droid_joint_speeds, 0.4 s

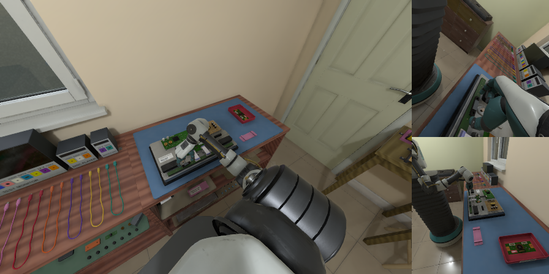R joints 11 32 103 68 -96 -62, 412 -283 88, 0 0 -100, 22 98 0, 38, tips 15 10 124, 15 83 126, 6 44 74, -10 41 66, -22 39 60. Torso joints 409. Base. Head -46 46. Camera 50 -63 713, 48 -50 -72, -72 -70 0

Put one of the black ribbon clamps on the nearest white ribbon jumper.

[0.02, -0.05, -0.11, -0.03, -0.03, -0.15, 0.60, 0.000, 0.000, 0.000, 0.000, 0.000, 0.000, 0.000, 0.000, 0.000, 0.000, 0.000, 0.000, 0.000, 0.000, 0.000, 0.000, 0.000, 0.000, 0.000, 0.00, 0.00]
